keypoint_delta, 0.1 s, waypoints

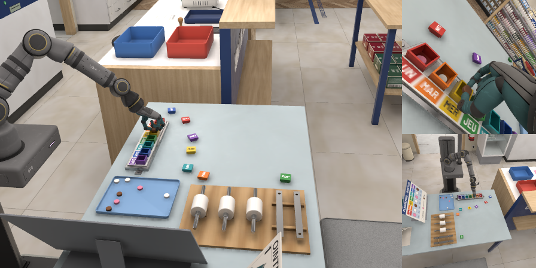R -220 808 1384, 0 100 0, 99 0 -15, 7, tips 15 25 90, 15 51 91, 6 38 53. Base. Camera 1682, -3 51 86, 100 5 0

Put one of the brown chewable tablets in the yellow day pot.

R499502500497499501506499499t500497500i500503499m500500500 B499500500
